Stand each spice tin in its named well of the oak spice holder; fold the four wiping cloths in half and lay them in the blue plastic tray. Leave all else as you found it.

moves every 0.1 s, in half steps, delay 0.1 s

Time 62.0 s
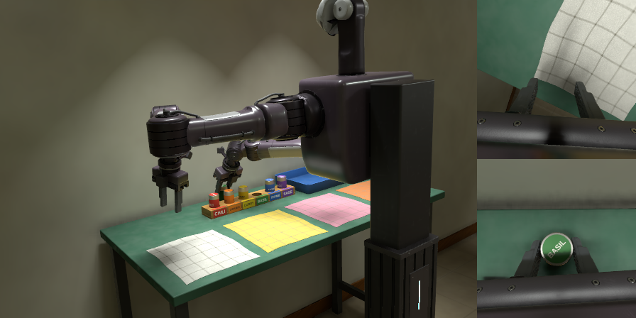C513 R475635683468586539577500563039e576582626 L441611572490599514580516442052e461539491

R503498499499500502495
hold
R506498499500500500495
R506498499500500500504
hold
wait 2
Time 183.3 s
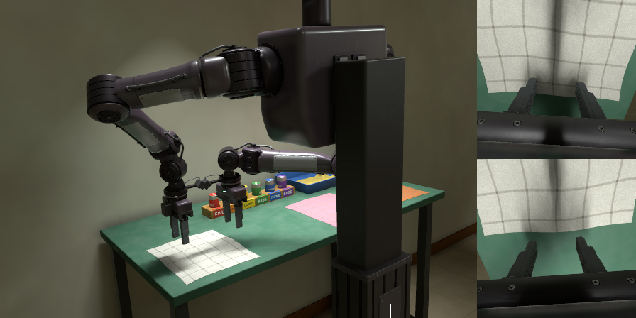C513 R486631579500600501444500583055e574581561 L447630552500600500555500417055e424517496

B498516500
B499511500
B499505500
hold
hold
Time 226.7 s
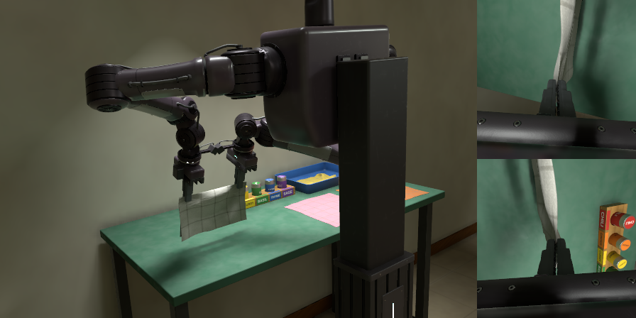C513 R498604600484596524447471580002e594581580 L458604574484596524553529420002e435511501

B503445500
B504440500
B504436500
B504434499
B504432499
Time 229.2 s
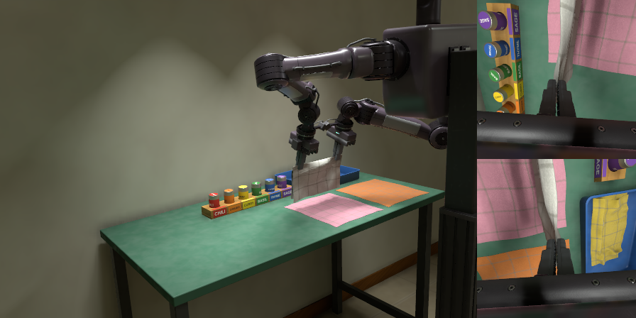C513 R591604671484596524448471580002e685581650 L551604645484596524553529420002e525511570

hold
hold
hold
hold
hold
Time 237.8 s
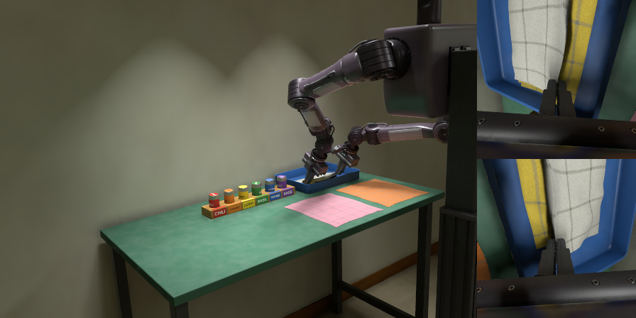C513 R607638737472587542452450572002e697578662 L568638710472586542548551428002e554533627

hold
hold
hold
hold
R500498500
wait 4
R501498498500500500522 L501498498500500500522
hold
hold
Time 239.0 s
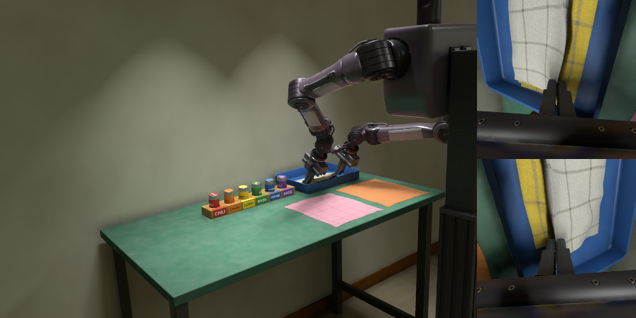C513 R607638737472587542452450572015e696578662 L568638710472586542548550428002e554533627

L499498497
hold
hold
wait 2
R503494492 L503494495
R506488487 L507488490
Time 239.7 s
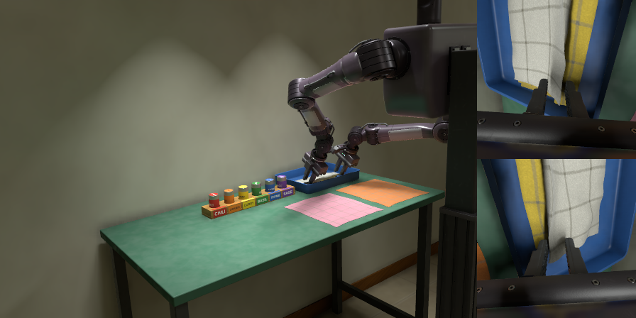C513 R607637737472587542452450572024e697578662 L568638710472586542548550428024e554533627

R508482484500502500500 L508482484498500499500
R511478481500502500504 L512478479498500499504
R513470477497500498500 L513468477496500499500e490480501
R514462476493500496508 L514460476492500497508
R512456474492500494500 L514456476492498494500
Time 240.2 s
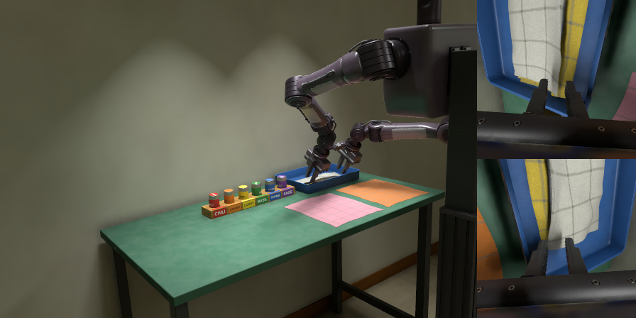C513 R610631732473588540452452573032e700580658 L571631706473588540548548427024e550529626

R510456471490500493508 L513456470490498493516
R506468451487500491500 L504468450487500491500
R498482427485500490507 L497484428483500489507
R493490413483500489500 L492492415483500489500
R491494410483500489508 L491494410483500489508e464488457
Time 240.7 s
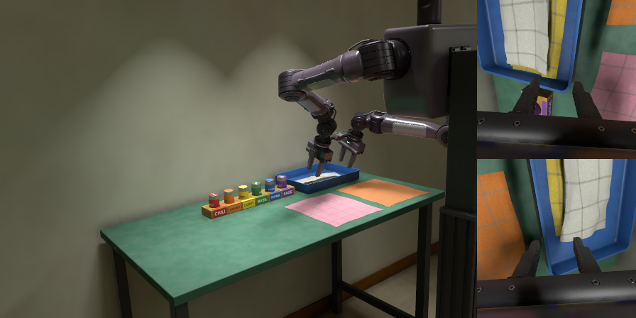C513 R612623719480593530448464578047e696582650 L572623693481594529552535422047e542525618

R490496411483500489500 L492496408483500489500e468488457
R491500412483500489500 L492498411483500489500e470488456
R491504417485500490500 L491504417485500490500
R488510420488500492500 L488510420488500492500
R487514422490500493500 L487514422490500493500
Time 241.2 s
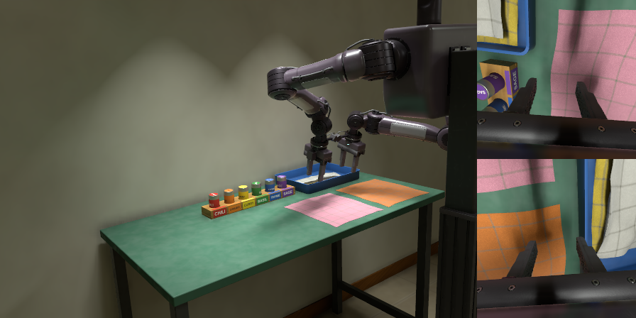C513 R608623695490598515446482582055e692583643 L569623669490598515554518418055e533522604

R487514422490500493500 L487514422490500493500
R487512422490500493500 L487514422489500495500
R488514425490500493500 L486514423489500495500
R490514426492500494500 L487512426490500493500
R490512428492500494500 L489510430492500494500
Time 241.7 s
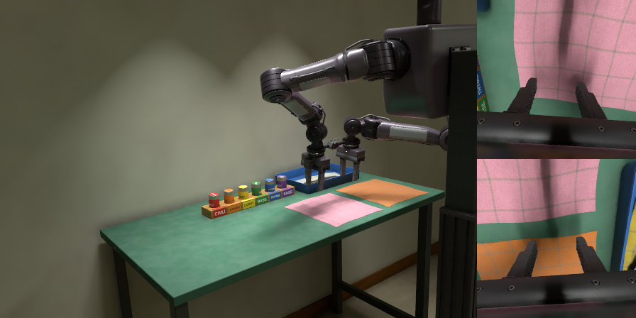C513 R604628674496600507445492583055e691583639 L565627647496600506555507417055e528522589

R491510438491500496500 L493510438493500496500
R492508451492500497500 L494508451493500496500
R495504468 L496504466e497492483
R499502483498500499500 L498502482
R503500492498500499500 L500500493497500501500
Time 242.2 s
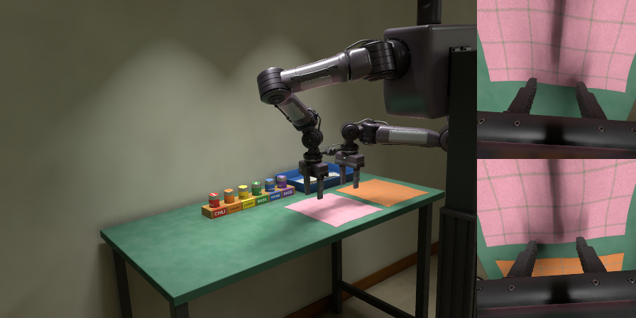C513 R602630660499600501445499583055e689583636 L562630634500600501555501417055e527521581

hold
R503500499 L503498499500500500500
hold
hold
hold
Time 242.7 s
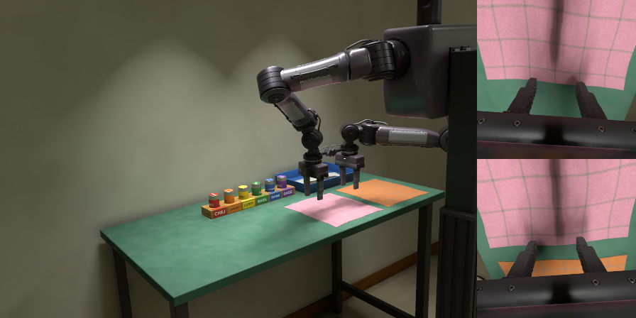C513 R602630660500600500445500583055e689583636 L562630633500600500555500417055e527521581

R504500501
L503500502
hold
R504498501
hold
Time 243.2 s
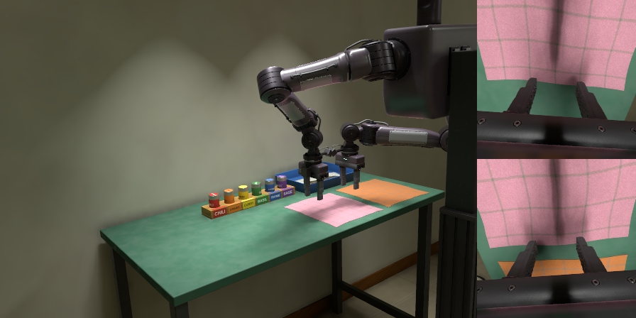C513 R602630660500600500445500583055e689583636 L562630634500600500555500417055e527521582

hold
R503508499 L503506499
R502518501 L503516499
R502530501 L504530498
R502542501 L502542497
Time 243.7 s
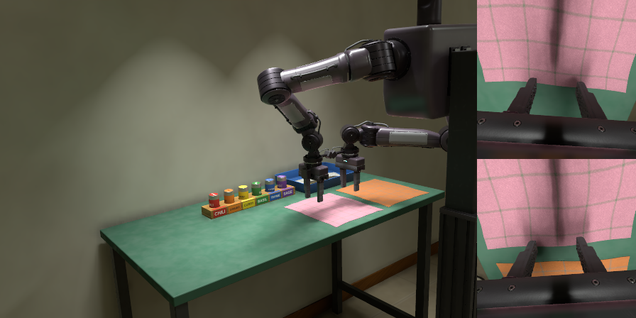C513 R602636660500600500445500583055e689583636 L562635633500600500555500417055e527523583

R503544499500498500500 L501544498
R503538499 L503540499
R503530499499500502500 L503530499
R503520499 L503520499
R501512498 L504512498
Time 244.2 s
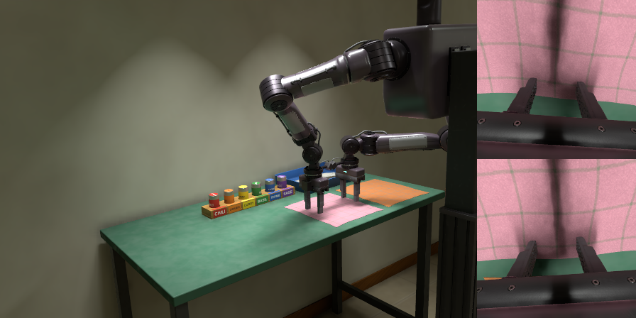C513 R602644660500600500444500583055e690583638 L562644633500600500555500417055e529528585

R501506498 L503506499
hold
R503500499
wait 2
R503502499 L503500499
R503506499 L503506499
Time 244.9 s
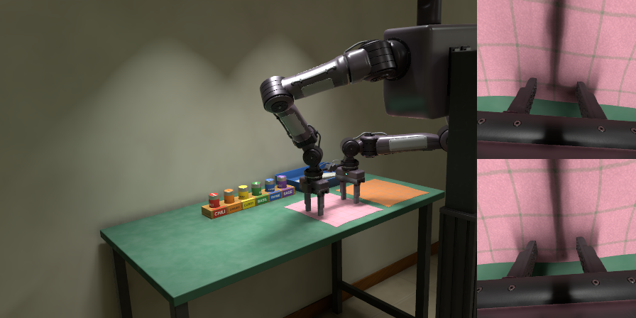C513 R602645660500600500444500583055e690583638 L562645633500600500555500417055e529529585

R503508499
R503508499
L500500500
R503506499 L500502500
hold
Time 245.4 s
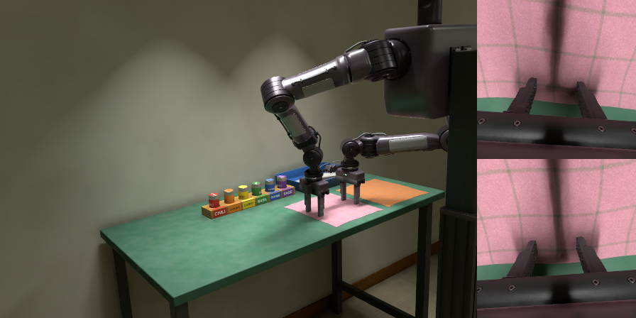C513 R602646660500600500444500583055e689583638 L563646633500600500555500417055e529529586

R503504499 L500504500
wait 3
R503506499
R503506499500500500495 L500504500500498500495
R503504499
hold
hold
L501502498
L501504498500500500497
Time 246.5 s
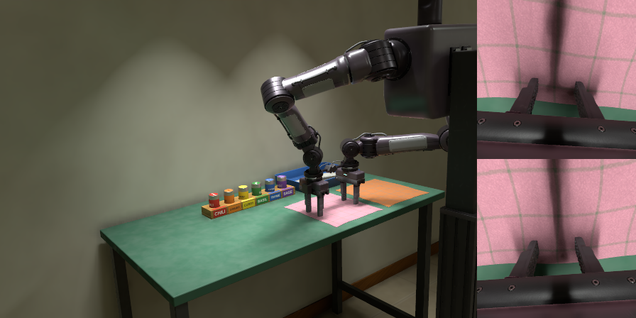C513 R602646660500600500444500583051e689583638 L562646633500600500556500417050e529529585

R503506499500500500494 L501504498500500500494
hold
R503504499 L501502498
hold
R503504499500500500494 L501504498500500500495
hold
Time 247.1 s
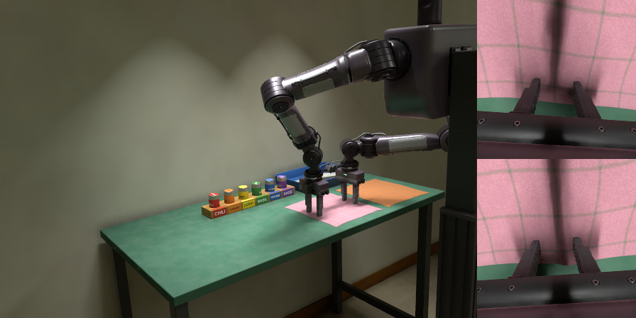C513 R602646660500600500445500583040e689583638 L562646634500600500556500417041e529529585

L502504497500500500497
hold
R503506499500500500494 L502504497500500500496
hold
hold
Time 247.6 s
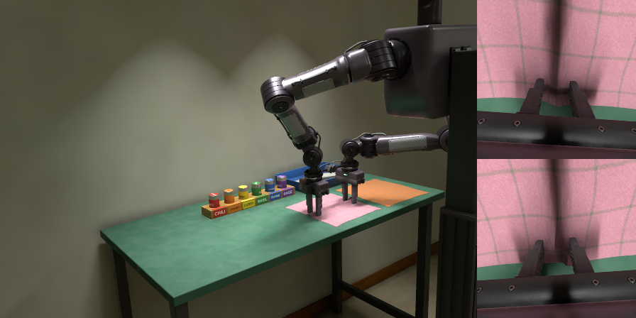C513 R602646660500600500445500583035e689583638 L562646633500600500556500417035e529529585

R503504499 L501504498
R503504499500500500495 L501504498500500500495
hold
R503504499500500500497
hold
